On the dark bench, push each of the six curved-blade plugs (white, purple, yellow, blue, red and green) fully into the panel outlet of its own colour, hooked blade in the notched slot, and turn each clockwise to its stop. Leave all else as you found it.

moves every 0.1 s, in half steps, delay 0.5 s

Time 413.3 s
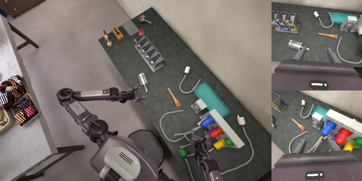C571 R578782261520575563595500469074e578704146 L483782335556575535553500415074e372703308

R465526427491470501500
R466546426491472501500
R465558427492474499500
R468566431494476500500
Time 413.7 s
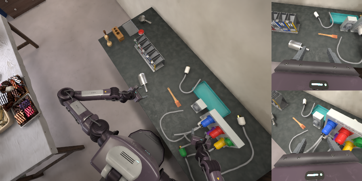C571 R577782259517576563597500474074e578699145 L483782335556575535553500415074e372703308

R471572436494476500500
R471574440492478499500
R474578445492480499500
R476580450494480498500
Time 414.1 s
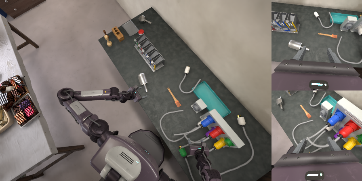C571 R570788244502580560600500496074e576681146 L483782335556575535553500415074e372703308

R478580457494482498500
R482578465494484498500
R488570473496488499500
R491558482496492499500
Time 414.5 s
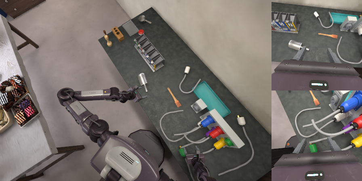C571 R563803230492583555599500514074e577685147 L483782335556575535553500415074e372703308

R494542492498494499500
R499528497
R499516497
R498504499498500499500
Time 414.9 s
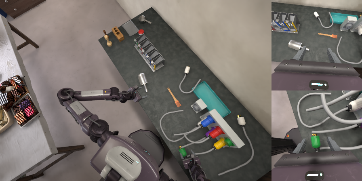C571 R559821221486586550596500528074e578699145 L483782335556575535553500415074e372703308

hold
hold
hold
hold
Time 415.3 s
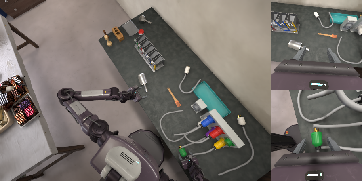C571 R558832219484586548594500533074e576709143 L483782335556575535553500415074e372703308

hold
R501498498
hold
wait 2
R494512511
